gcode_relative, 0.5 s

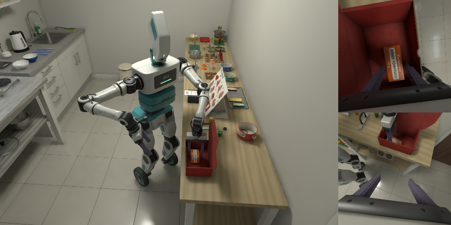R 406 -367 187, 23 35 -91, 83 -55 0, 100. L 539 -83 23, 8 -8 -99, -70 -71 0, 71. Base. Camera 1192 -901 1166, -59 53 -61, 67 75 0

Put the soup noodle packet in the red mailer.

T2 G91 G1 X-49.1 Y43.7 Z87.5 A0.3 B0.2 C0.0 S71.2
